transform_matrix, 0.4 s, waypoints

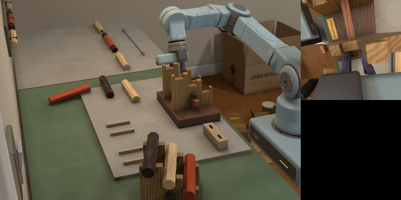R 403 -178 98, 2 42 -91, 100 -1 1, 20. Camera 906 1202 751, -24 -86 -45, -96 29 -4
matrix: -0.001 1.000 0.015 0.403 0.906 -0.006 0.423 -0.178 0.423 0.014 -0.906 0.098; gripper: 0.020

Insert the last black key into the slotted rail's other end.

matrix: 0.000 1.000 0.008 0.401 0.906 -0.003 0.424 -0.179 0.424 0.007 -0.906 0.102; gripper: 0.027
